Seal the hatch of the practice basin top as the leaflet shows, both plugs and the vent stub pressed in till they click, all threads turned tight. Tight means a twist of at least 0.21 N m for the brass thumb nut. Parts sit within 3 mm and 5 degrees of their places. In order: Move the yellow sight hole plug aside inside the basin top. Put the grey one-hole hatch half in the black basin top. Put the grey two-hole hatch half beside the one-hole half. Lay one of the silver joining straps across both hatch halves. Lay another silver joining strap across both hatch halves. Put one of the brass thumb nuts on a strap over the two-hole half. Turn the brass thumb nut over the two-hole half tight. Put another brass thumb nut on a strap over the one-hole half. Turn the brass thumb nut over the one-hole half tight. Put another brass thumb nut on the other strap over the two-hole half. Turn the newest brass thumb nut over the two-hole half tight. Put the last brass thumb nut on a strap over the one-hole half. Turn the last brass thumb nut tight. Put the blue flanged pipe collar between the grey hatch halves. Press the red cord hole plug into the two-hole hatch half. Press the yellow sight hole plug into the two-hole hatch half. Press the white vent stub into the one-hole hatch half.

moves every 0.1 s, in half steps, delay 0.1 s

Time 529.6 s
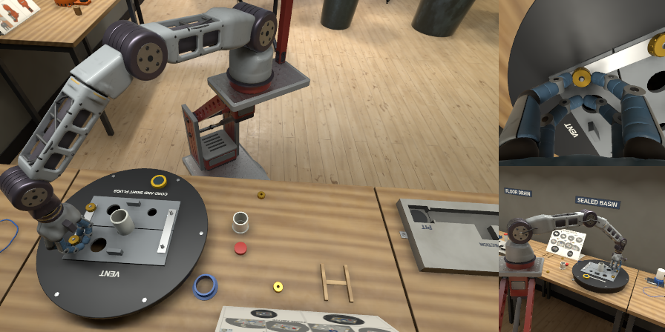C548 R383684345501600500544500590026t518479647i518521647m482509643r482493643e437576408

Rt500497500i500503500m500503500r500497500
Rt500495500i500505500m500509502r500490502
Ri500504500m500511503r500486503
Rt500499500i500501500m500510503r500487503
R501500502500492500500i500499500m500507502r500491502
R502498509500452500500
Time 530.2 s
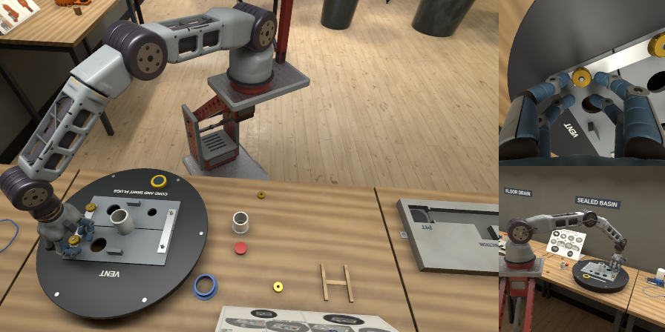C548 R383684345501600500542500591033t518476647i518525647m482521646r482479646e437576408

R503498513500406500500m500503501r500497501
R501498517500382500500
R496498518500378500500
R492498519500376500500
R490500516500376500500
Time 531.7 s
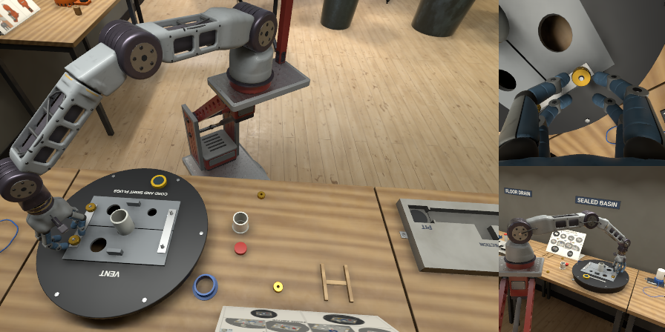C548 R375684349500600500457500410032t518476647i518524647m482524647r482476647e433579410

R498500481500376500500
R501502482500378500500
R506502482500378500500
R508504484500384500500t500502500i500498500m500498500r500502500
R505504491500424500500t500506500i500495500m500495500r500505500
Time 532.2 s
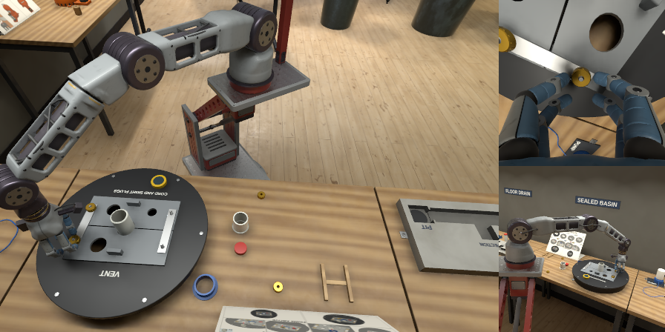C548 R375684344500600500559500419032t518476647i518524647m482524647r482477647e434584409

Rm500494500
R502500499500494500500t500506500i500495500m500494500r500505500
R500500500t500501500i500498500m500494500r500505500
Rt500502499m500498500r500502500
Rt500512495i500484494m500486494r500513495
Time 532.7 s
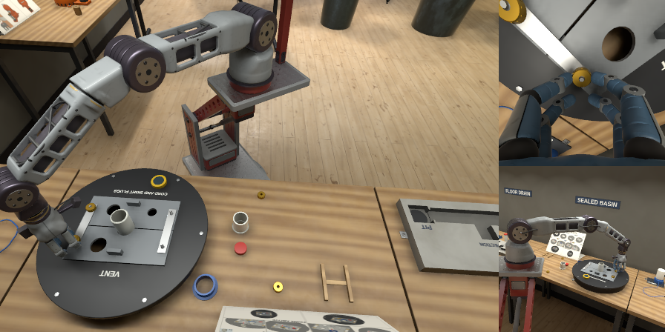C548 R375685343500600500570500428024t518480647i518520647m482516647r482483647e434585408

Rt500522490i500471486m500474486r500526487
Rt500528486i500462479m500467480r500533480
Rm500476485r500524485
Rt500527487m500478487
Ri500464480r500522487
hold
R500498500500508500500t500526488i500464482m500479488r500521488
R497498505500550500500
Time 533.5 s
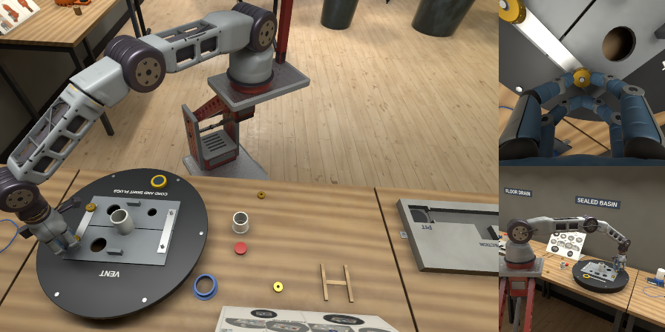C548 R375685344500600500569500428020t518483646i518519646m482504641r482494642e434585408

R493498513500594500500
R494500518500620500500t500525488i500466482m500480488
R496500518500626500500m500481489r500520489
R502500519500626500500t500524489i500467483m500482490r500519490
R505498519499626498500t500523489i500468484m500483490r500518490
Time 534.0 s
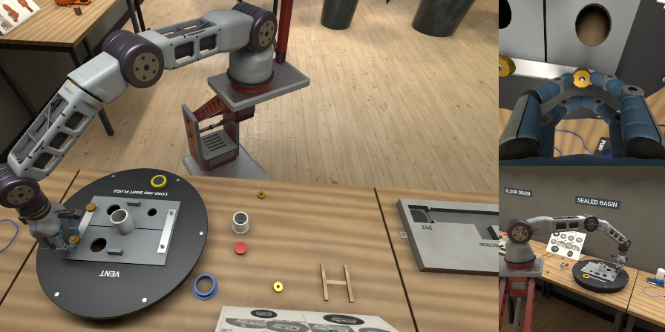C548 R374685347500600500489500401020t518482646i518518646m482504642r482494642e433581410

R508498517499626498500
R511500514500626500500t501522490i500469485m500484491r500517491
R516500510500626500500
R516498508500626500500
R518498504500626500500t500522490
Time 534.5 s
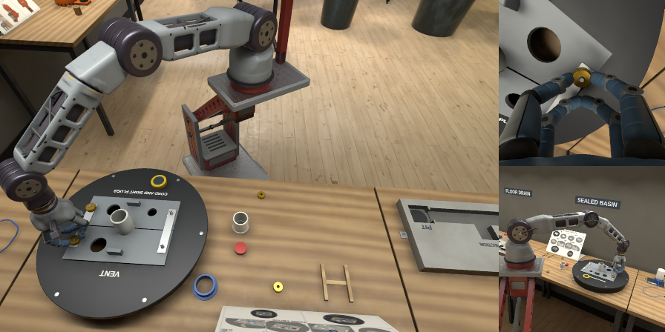C548 R377685351500600500406500465020t519482646i518519646m482504642r482494642e434574411

R518500501500620500500
R514500499500594500500
R509498498500566500500
R506498498500552500500
R506498498500548500500
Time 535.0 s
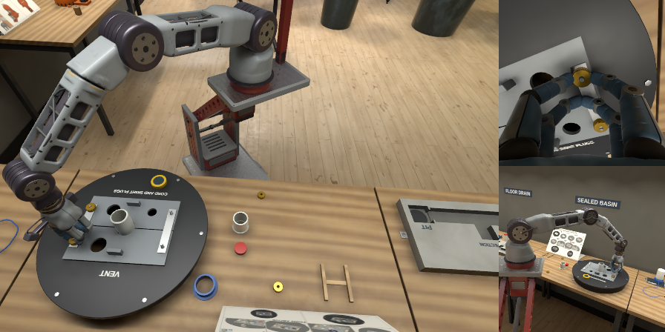C548 R381685351500600500411500546020t518482646i518518646m482504642r482494642e435572410

R505498496500546500500
R505498496500546500500
R505500496500548500500
R505498496500548500500
R503498495498548501500
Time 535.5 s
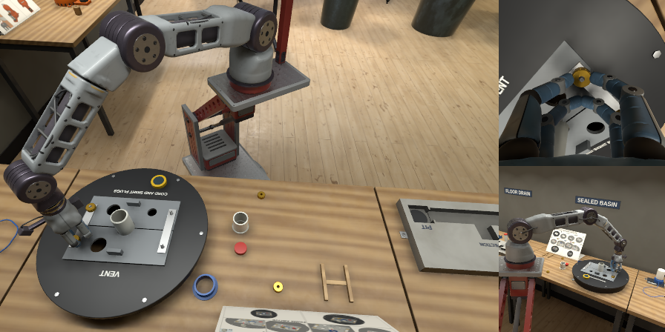C548 R382685349500600501437500578020t517482647i518518646m482504642r482494642e436572409

R503500495498548501500
R502498493500548500500i499470486m500485492r500516492
R502498493500548500500
R501500494500548500500
R497498492498544501500
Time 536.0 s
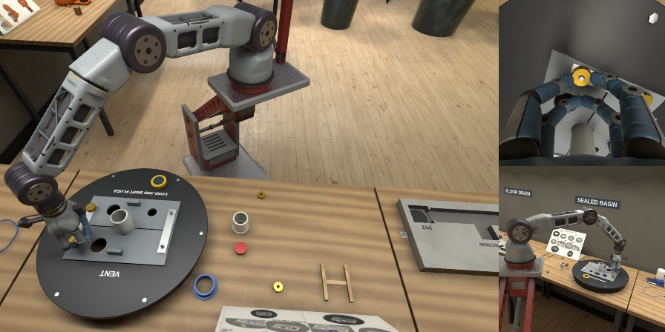C548 R384685348500600500473500596020t517483646i518518646m482504642r482494642e437572408

R495498494500530500500t502521491i499472486r500515492
R493498498t502520491i499472486m500486492
Ri499473487m500487493
Rt502519492i498473487r500514493
Rt502515494i499479491m500490495r500510495
Rt501505499i500493498m500496499r500504499
Rt500499500i500500501m500501500r500499500
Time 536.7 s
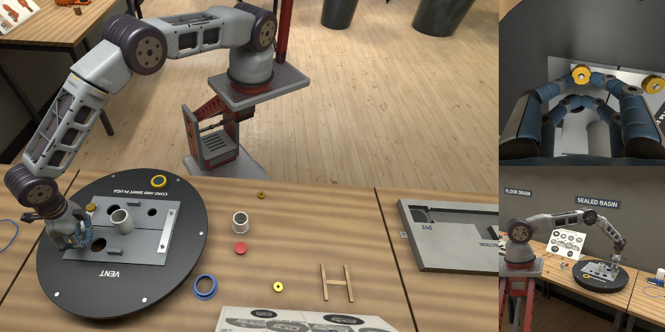C548 R384685347501600501489499599020t516482647i518518646m482505642r482494642e437573408

Ri500501500
Rt500500499
Ri500500499m500501499r500500499
Rt500499499i500503499m500502500r500498500
Rt501495500i500506500m500510502r500490502
Rt502495499m500513503r500488503
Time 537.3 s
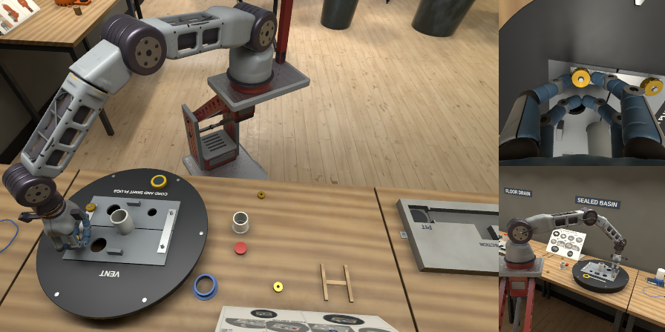C548 R383685347500600500490500599027t516478647i518521646m482508642r482491643e437573408

Ri500502500m500513503r500488503
Rt501500500m500509503r500492502
Rt501502500m500506502r500495501
hold
Rt500501500
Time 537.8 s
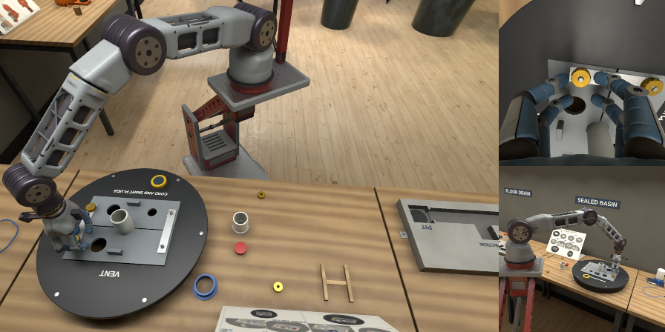C548 R383685347500600501490500599033t519476646i518525646m482523646r482477646e437573408

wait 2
R503488500
R505474503498498501500
R516456508498494501500
R531444514500490500500t500498500i500502500m500503500r500497500
R553432522500484500500
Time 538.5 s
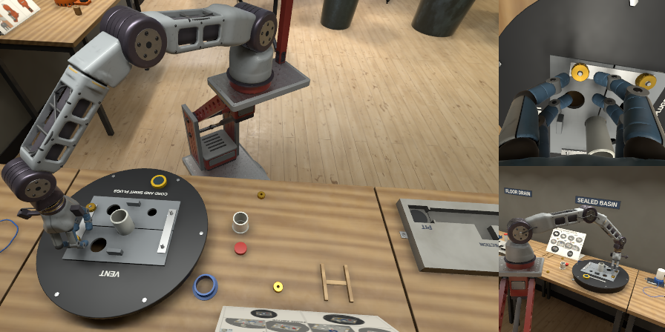C548 R385679348500600500487500599032t518476646i518525646m482523647r482477646e439563410

R569426533498478501500
R584430539498474501500m500501500
R593444541498472501500
R600470546500470500500
R604494548500468500500
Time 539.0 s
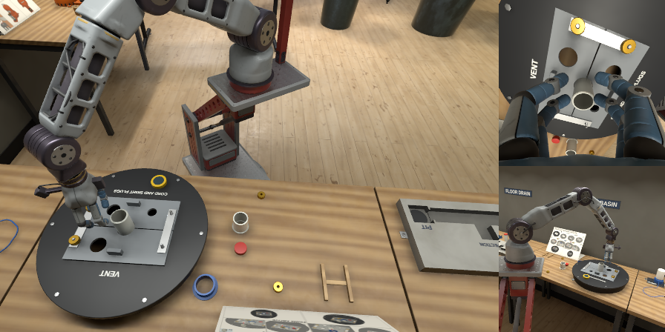C548 R405662356498600498467501594036t518474646i518526646m482526647r482474646e452536416

R608516550500466500500
R613528551498466501500
R613534551500464500500
R613534551500464500500
R612534552500462500500
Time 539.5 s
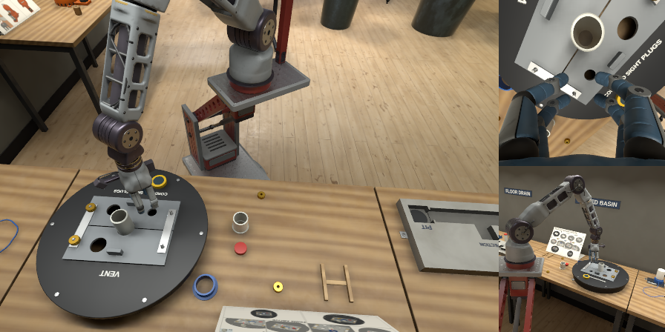C548 R434668369498600497440501580036t518474646i518526646m482526647r482474646e464526417

R612534552500462500500
R613536551500460500500
R613534551500458500500
R613534551503456500500
R611534551503456500500
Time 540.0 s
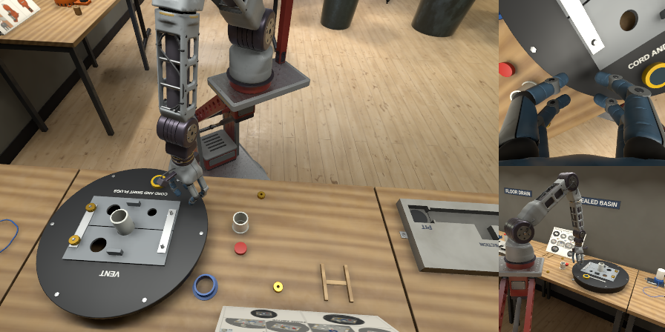C548 R463676381498600496416501554036t518474646i518526646m482526647r482474646e477524413

R613536551500454500500
R612534552500452500500
R613534551500450500500
R611534551500448500500
R609534549500448500500
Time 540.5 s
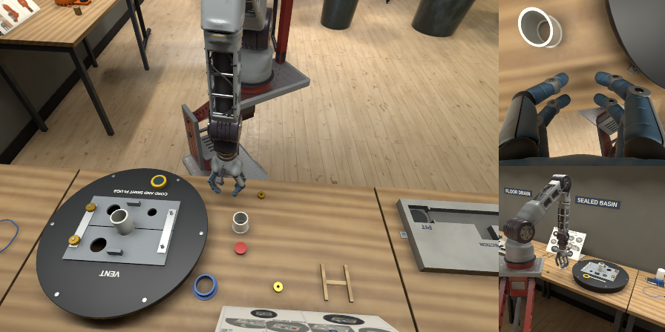C548 R492685394499600496401500514036t518474646i518526646m482526647r482474646e496528405

R600530546500448500500
R582524537500456500500
R562518528500466500500
R535510516500480500500
R513504507
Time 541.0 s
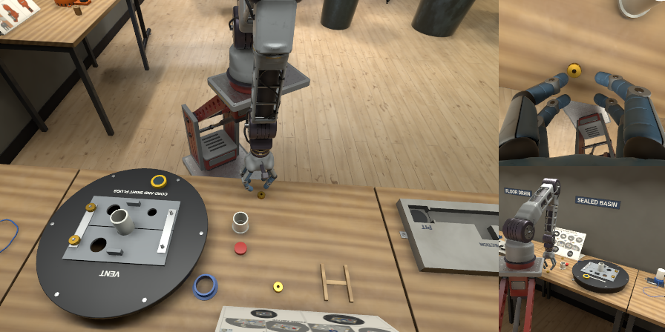C548 R513692403500600496403499476036t518474646i518526646m482526647r482474646e515534401

hold
hold
R499512498503502500500
R499524498506502501500
R500534497507500499500
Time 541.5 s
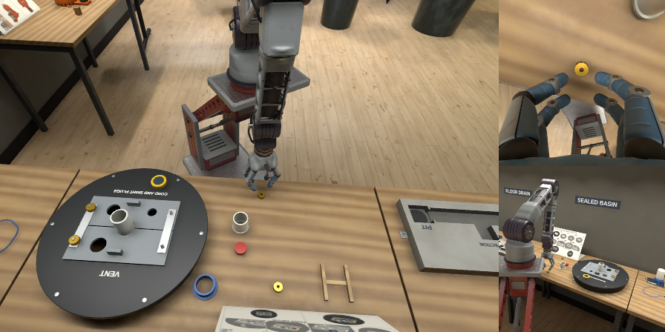C548 R514693403500600497403499475036t518474646i518526646m482526647r482474646e515536399

R500536500
R499536498503500500500
R500530500
R500522500
R500514500
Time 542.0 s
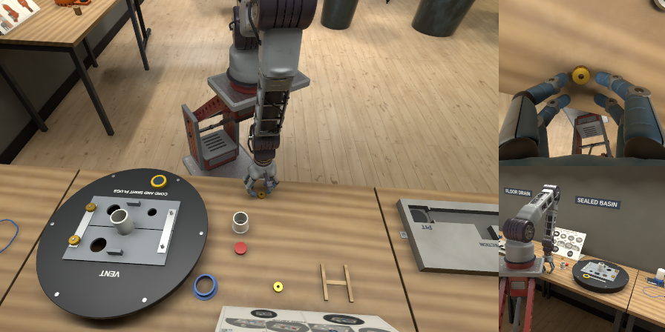C548 R514702403500600500403500475036t518474646i518526646m482526647r482474646e515545394

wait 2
R500500500
hold
Rt500501500i500498500m500498500r500501500
Rt500505500i500495500m500495500r500504500
Rr500508500
Rt500504500i500495500m500495500r500504500
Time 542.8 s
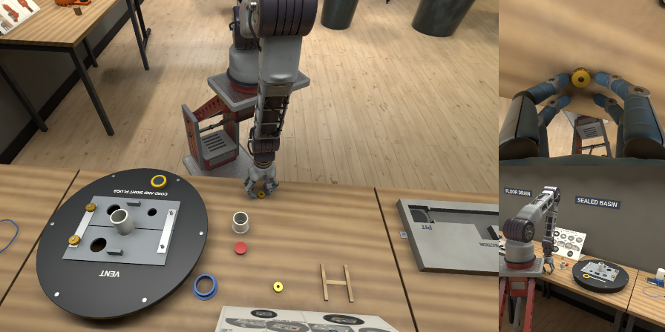C548 R514703403500600500403500475031t518477646i518524646m482523647r482476646e515546394

Rt500504500i500495500m500495500r500504500
Rt500504500i500495500m500495500r500504500
Rt500501500i500498500m500498500r500502500
Rt500505498i500492497m500493497r500507498
Rt500509496i500485494m500488495r500512495
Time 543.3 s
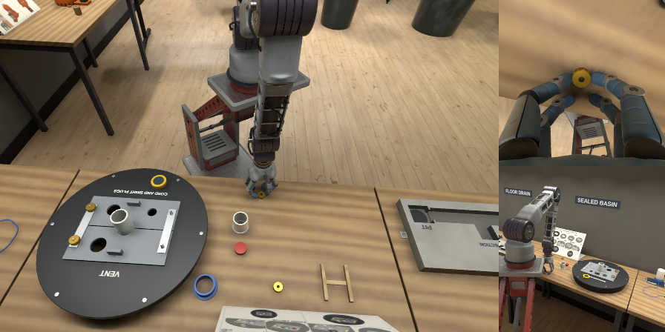C548 R514703403500600500403500475025t518479647i518520647m482518647r482482646e515546394

Rt500511495i500484493m500486494r500514494
Rt500512496i500483494m500489496r500511496
Rm500494498
hold
hold
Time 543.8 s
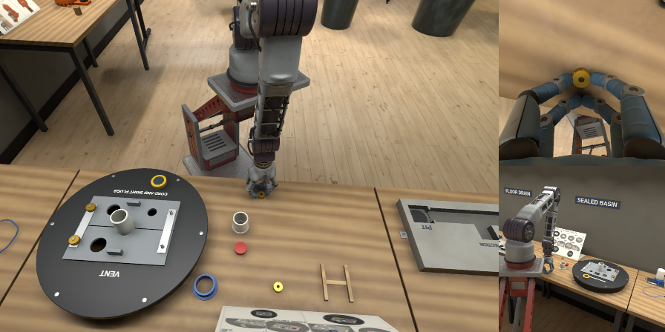C548 R514703403500600500403500475022t518481646i518519646m482506642r482493642e515546394

hold
R499492498500498500500
R495484497500492500500
R485476491500478500500
R473474485500462500500
R459472476500440500500
R447474471502422499500
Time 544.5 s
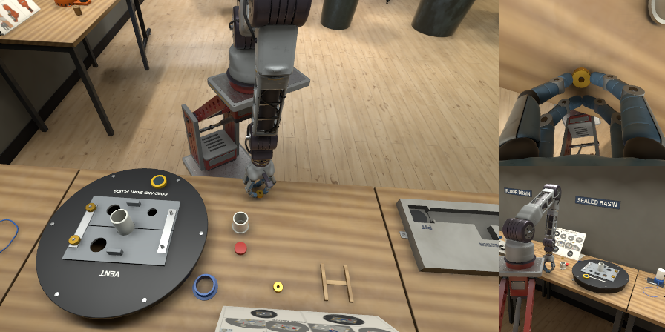C548 R510698401500600500410500457022t518481646i518519646m482506642r482493642e509540397

R439474464502408499500
R436474464500404500500
R436474464500402500500
R437474465500402500500
R444478467500414500500
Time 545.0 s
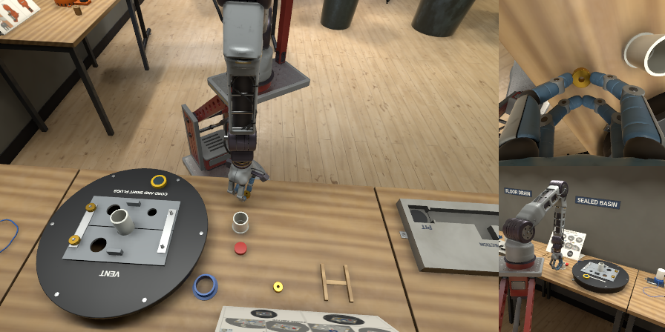C548 R494692393500600501470501405022t518481646i518519646m482506642r482493642e494534401

R453480473500428500500
R458482472500434500500
R453478469500422497500
R443476466502408499500
R436474464500396500500
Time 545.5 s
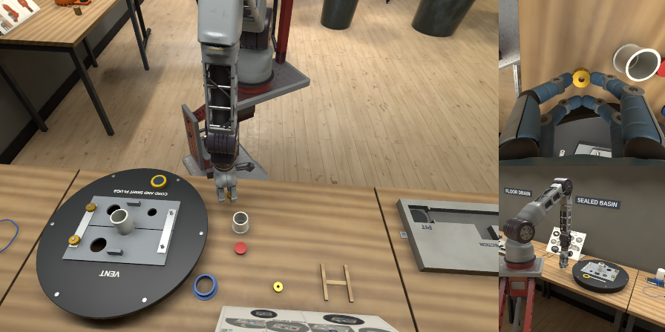C548 R481687386500600501536501407022t518481646i518519646m482506642r482493642e485530405

R435474462500394500500
R436474464500394500500
R436474464500394500500
R436474464500394500500
R435476462500392500500
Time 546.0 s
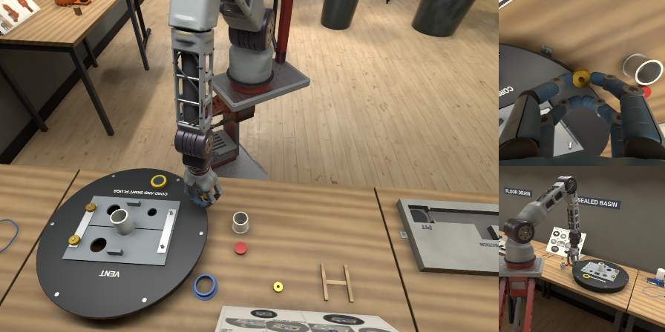C548 R465680376500600501597500474022t518481646i518519646m482506642r482493642e476529409

R436480464500392500500
R437484465500396500500
R445494469500410500500
R456506473500426500500
R472516484500450500500
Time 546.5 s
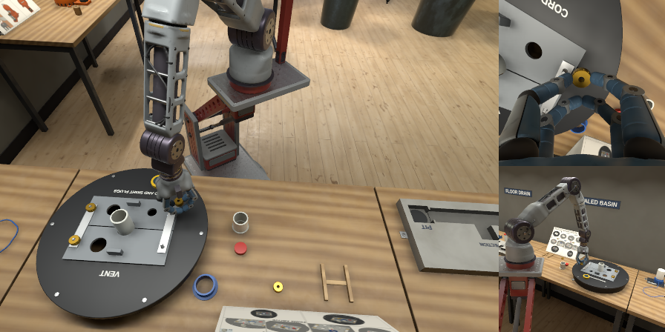C548 R449676368501600501582499557022t518481646i518519646m482506642r482493642e468531410

R484520492498472501500
R492514496498488501500
hold
hold
hold
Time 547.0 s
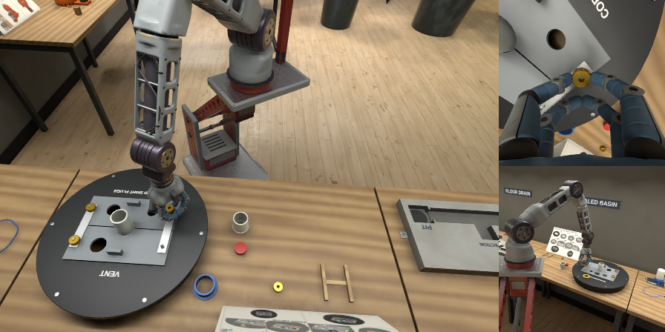C548 R446680366500600500570500571022t518481646i518519646m482506642r482493642e467534409

hold
R503502500
hold
R501504502
R500508500
R500510500
R500512500
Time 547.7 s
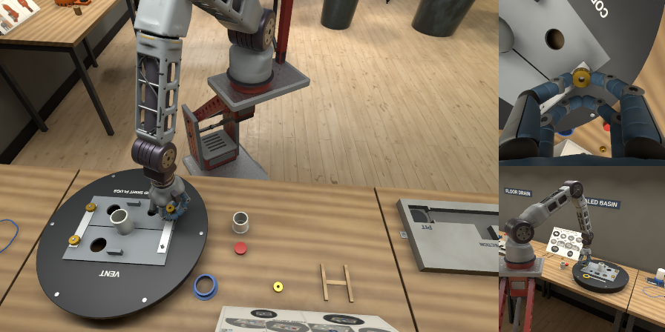C548 R446681366500600500570500571022t518481646i518519646m482506642r482493642e467535408

R500512500
R500514500
R500512500499500498500
hold
hold
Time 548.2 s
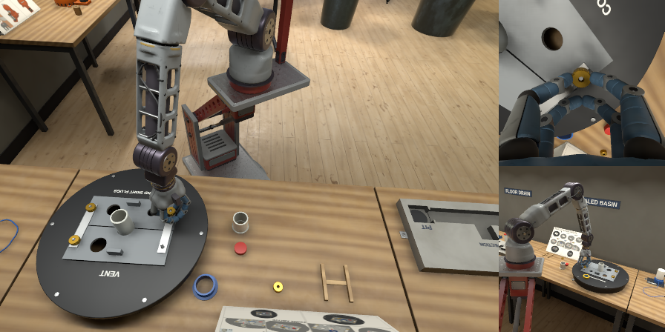C548 R446684366501600500570499571022t518481646i518518646m482506642r482493642e466537407

hold
hold
R495500497500550500500
R488500491500598500500
R484500492500622500500
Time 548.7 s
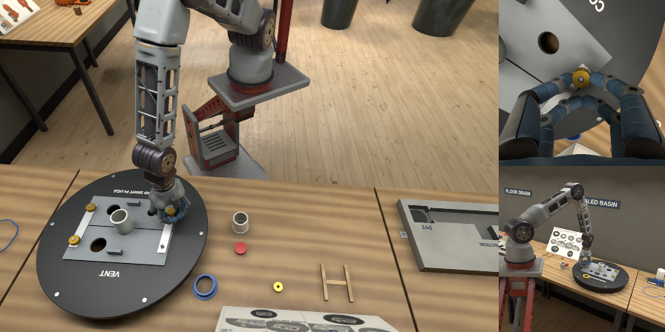C548 R445684366501600500589500545022t518481646i518518646m482506642r482493642e465538407

R482500496502624499500
R483500501502626499500
R482500504500626500500
R483500508500624500500
R486500511500624500500
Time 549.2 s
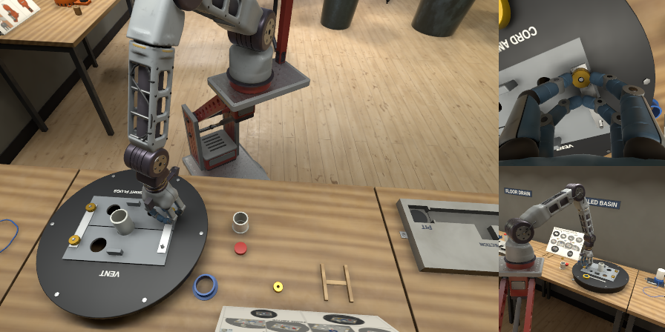C548 R440684366500600500581500442022t518481646i518518646m482506642r482493642e463538408

R490500516500626500500
R492500516500626500500
R496500518499626498500
R500500520499624498500
R505500519500624500500
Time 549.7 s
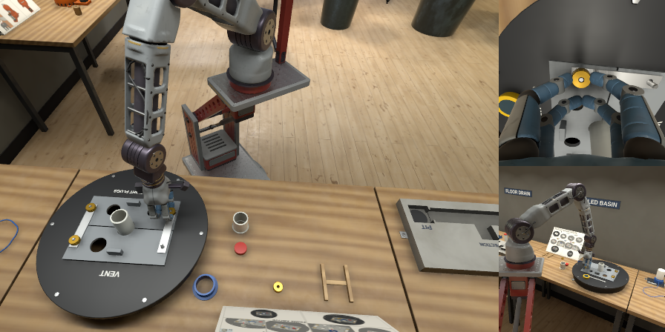C548 R439684370500600499484499401022t518481646i518519646m482506642r482493642e461537409

R508500517502624499500
R512498516502626499500
R514498512500626500500
R517500509500624500500
R519500505500624500500
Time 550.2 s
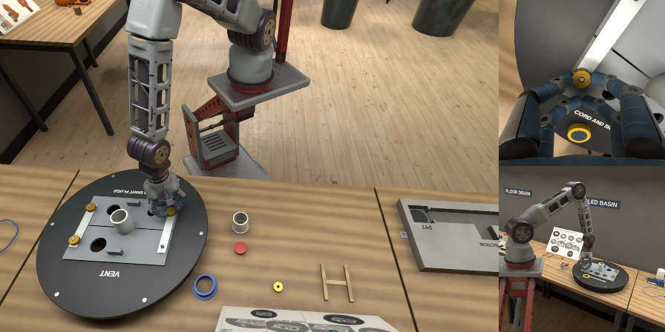C548 R441684374500600500405500469022t518481646i518519647m482506642r482493642e462536410

R518498501500626500500
R519498498500626500500
R518498494499624498500
R517498489500624500500
R513498487500626500500
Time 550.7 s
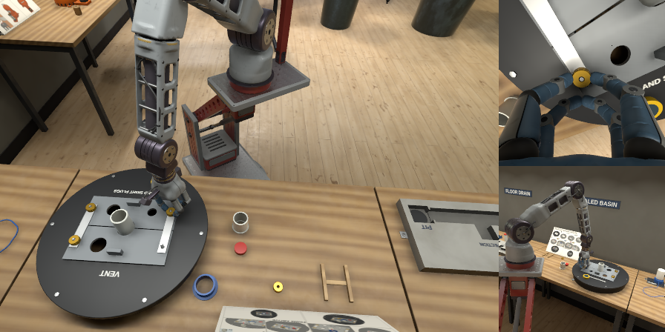C548 R446684373500600500429500571022t518481646i518519647m482506642r482493642e465535409

R510498484500626500500
R506498482500624500500
R504500482500616500500t500509497i500488496m500497499r500503499
R501498489500576500500t500503499i500496499m500499500r500501500
R499498496500532500500t500499500i500501500m500501500r500499500
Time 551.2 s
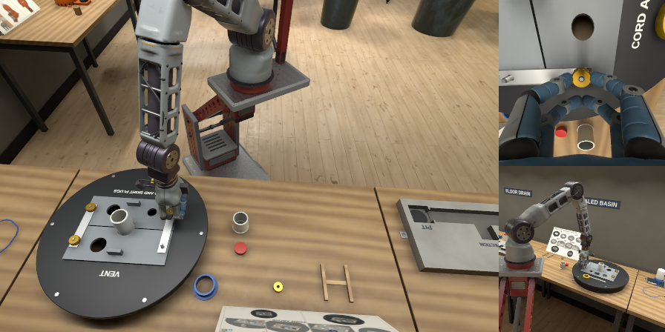C548 R447684369500600500519500598023t518480647i518519647m482506642r482493642e466536407

hold
R500500500t500499500m500501500r500499500
Ri500501500m500501500r500499500
Rt500497500i500503500m500503500r500497500
Rt500496499i500505499m500504500r500496500
Rt500497500i500503500m500505501r500495501
Rt500499500i500501500m500510503r500491503
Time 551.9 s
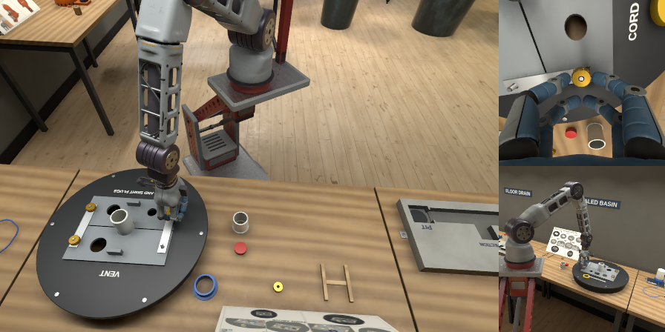C548 R447684369500600500521500598032t518476646i518524646m482510643r482489642e466536407

R501500502500492500500t500501500m500511503r500490503
R501498507500452500500m500510503r500491503
R500498516500406500500r500494502
R495498519500380500500r500496501
R492498516500374500500m500502500
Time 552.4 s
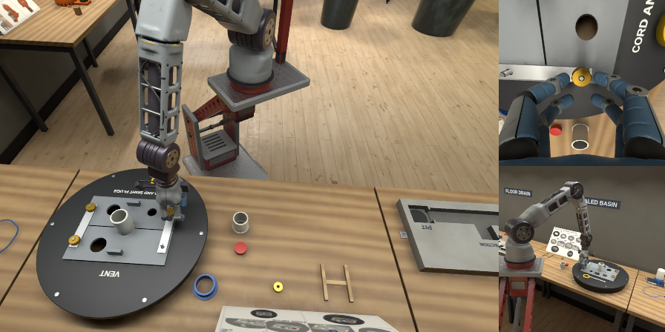C548 R447684371500600501478500598032t518476646i518524647m482522646r482478646e466535408

R488498514500374500500
R487498513500374500500m500501500
R483500508500374500500
R481500505500374500500
R480500500500374500500
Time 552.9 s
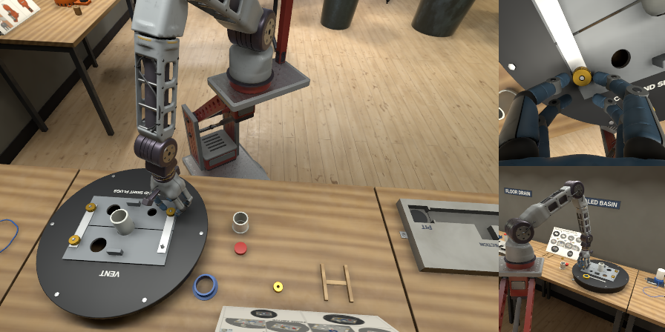C548 R444683374500600500403500524032t518476646i518524647m482524646r482476646e463535410

R482500499500374500500
R484500492500376500500
R486500488500376500500
R488500484500374500500
R490500485500374500500
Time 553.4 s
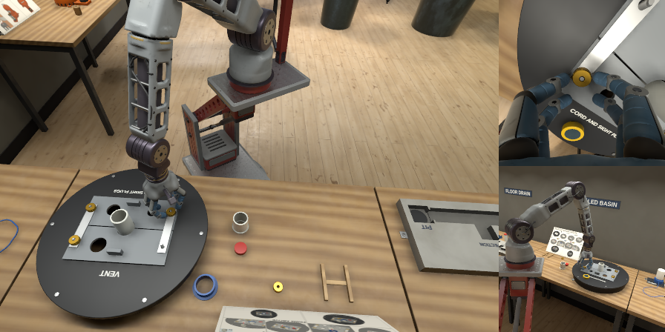C548 R440683372500600500435500424032t518476646i518524647m482524646r482476646e461536410

R494500482500374500500
R498500481500374500500
R504502482500374500500
R506500482500374500500
R510500484500374500500
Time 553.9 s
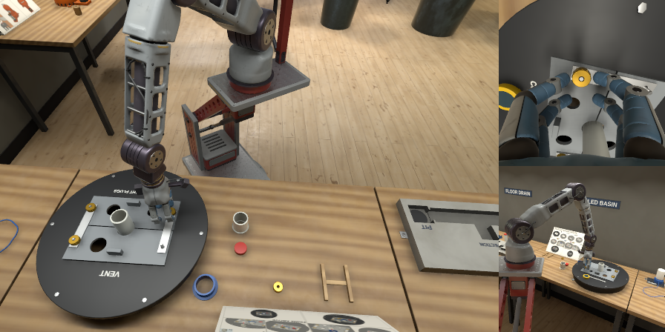C548 R439683368500600500539500408032t518476646i518524647m482524646r482476646e462538408

R515500486500374500500
R515500490500374500500
R518500494500376500500
R519500498500376500500
R520502502500374500500
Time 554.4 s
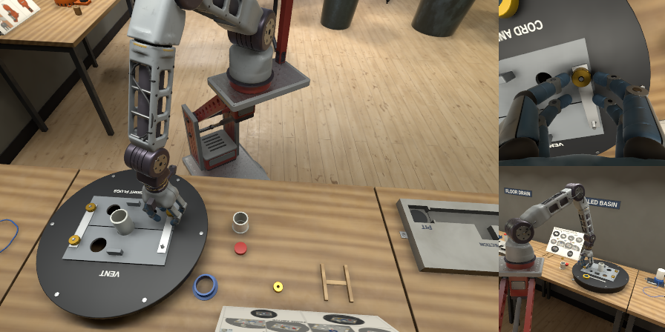C548 R443683365501600500600499494032t518476646i518524647m482524646r482476646e465538407

R518502506499374498500
R515502509499382498500t500501500i500498500m500499500r500501500
R509502508500424500500t500504500i500495500m500496500r500505500
R502502503498468501500t500504500i500495500
R500500500t500504500i500495500m500496500r500505500
